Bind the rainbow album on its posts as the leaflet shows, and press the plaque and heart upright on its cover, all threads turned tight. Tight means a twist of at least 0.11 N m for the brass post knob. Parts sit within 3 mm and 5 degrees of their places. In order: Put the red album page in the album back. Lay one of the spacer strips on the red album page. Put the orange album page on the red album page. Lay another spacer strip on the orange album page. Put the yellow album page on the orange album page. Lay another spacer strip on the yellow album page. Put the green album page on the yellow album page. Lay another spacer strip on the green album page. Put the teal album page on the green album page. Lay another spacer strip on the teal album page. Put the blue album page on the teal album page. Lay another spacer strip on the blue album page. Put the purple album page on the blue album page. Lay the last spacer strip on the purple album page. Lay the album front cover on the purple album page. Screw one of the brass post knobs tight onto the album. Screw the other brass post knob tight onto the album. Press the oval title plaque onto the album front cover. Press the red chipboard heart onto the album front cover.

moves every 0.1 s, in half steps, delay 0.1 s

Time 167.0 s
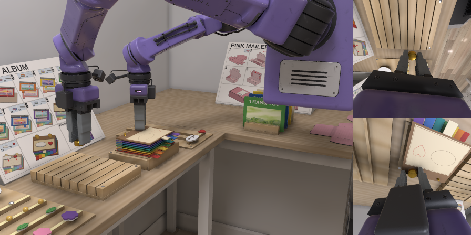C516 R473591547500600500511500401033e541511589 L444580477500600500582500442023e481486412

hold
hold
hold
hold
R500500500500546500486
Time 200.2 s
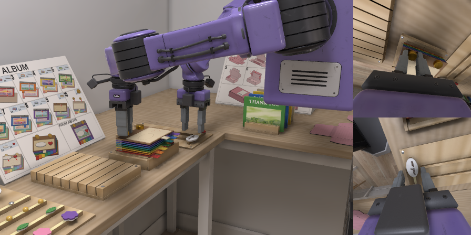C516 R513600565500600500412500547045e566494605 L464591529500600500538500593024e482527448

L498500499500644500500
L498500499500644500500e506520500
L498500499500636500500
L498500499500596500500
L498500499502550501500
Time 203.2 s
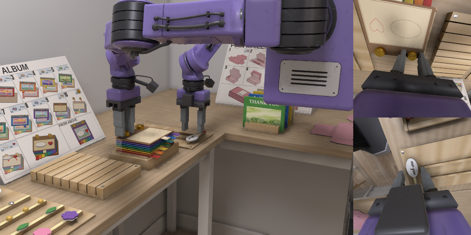C516 R513600565500600500412500547045e566494605 L464591529499600500459500409033e481513451

L500498500502354501500
L501500498502362501500e502476507
L500498500500404500500
L501500498500452500500
hold
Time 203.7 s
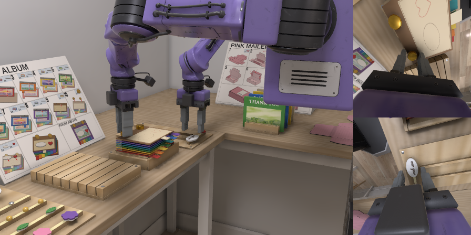C516 R513600565500600500412500547045e566494605 L464591529500600500550500414033e482508452

hold
L500500500
L500500500500508500484
L502500501500550500500
Re502500501 L502500501500596500500e497522490
L500500500501630498500
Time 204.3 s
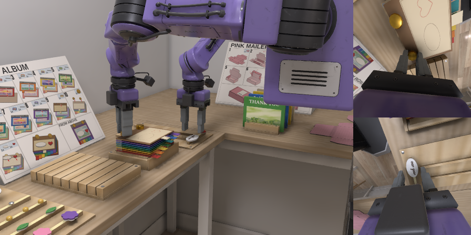C516 R513600564500600500412500547045e566494605 L464591529499600500546500411024e482507452

L500500500499642497500e497536490
L500500500498644499504
L500500500500644500500e499530491
L501500498500644500500
L501500498500644500500e499528496
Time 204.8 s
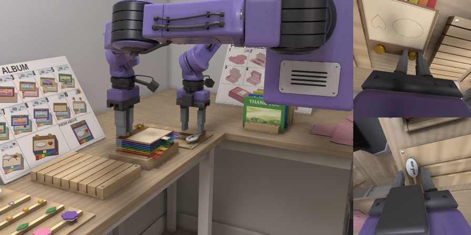C516 R513600565500600500412500547045e566494605 L464591529500600500447500415024e481513450

L501500498500644500500e500526494
L501500498500644500500e501530496
L501500498500646500500
L499500497500646500500e502524494
L499500497500644500500
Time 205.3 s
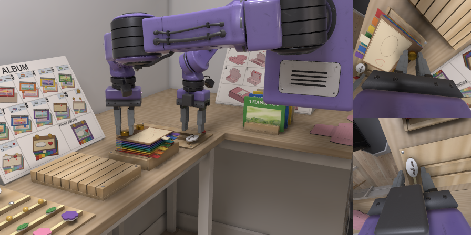C516 R513600565500600500412500547045e566494605 L464591529500600500400500509024e481519449

L499500497500644500500e503524497
L498500499500644500500
L498500499500644500500e505524498
L498500499500644500500
L498500499500646500500e505524498
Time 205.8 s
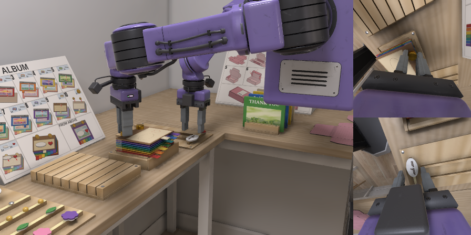C516 R513600565500600500412500547045e566494605 L464591529500600500463500593024e482524448

L498500499500646500500
L498500499500644500500e505520498
L498500499500644500500
L497500501502644501500e505520498
L497500501500646500500
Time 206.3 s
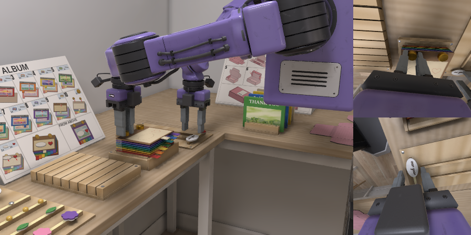C516 R513600565500600500412500547045e566494605 L464591529500600499566500575024e483528448

L497500501500636500500e506520500
L499500502500596500500
hold
L499500502502516501500
hold
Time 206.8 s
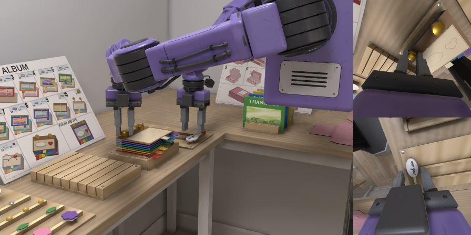C516 R513600564500600500412500547045e566494605 L464591529500600499600500500024e484531448

hold
hold
L499500502500450500510
L499500502500400500509e497488501
L499500502500364500500
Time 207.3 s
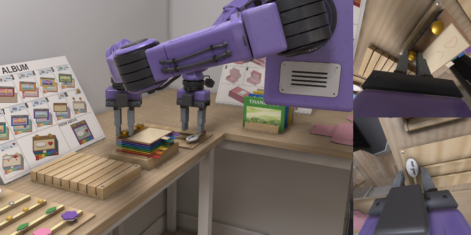C516 R513600564500600500412500547045e566494605 L464591529499600500600501504026e483531448

L502500501502356501500e496488499
L500498500502356501500
L500498500502356501500e496488499
L500500500500356500500
L500500500500356500500e496484505
